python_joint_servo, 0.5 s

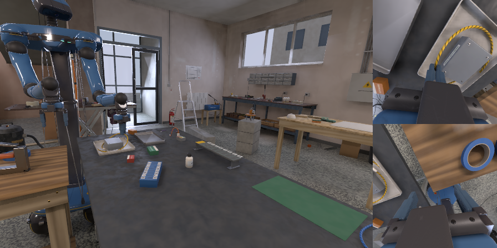R joints -31 37 69 0 -106 31, 566 71 156, 0 0 -100, 0 -100 0, 94. L joints 25 25 74 0 -98 8, 546 431 74, 2 1 -100, 54 -84 0, 5. Torso joints 791. Base. Camera 1792 372 411, -90 36 -22, 37 93 3
right.servo_j([-0.533, 0.650, 1.197, 0.000, -1.847, 0.533])
right.gripper.move(0.094)
left.servo_j([0.431, 0.443, 1.288, -0.003, -1.709, 0.135])
left.gripper.move(0.005)
torso.move(0.791)
base.move(0.000, 0.000, 0.000)

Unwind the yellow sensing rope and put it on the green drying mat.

right.servo_j([-0.533, 0.650, 1.196, 0.000, -1.847, 0.533])
left.servo_j([0.394, 0.451, 1.535, -0.035, -1.897, 0.342])
left.gripper.move(0.000)
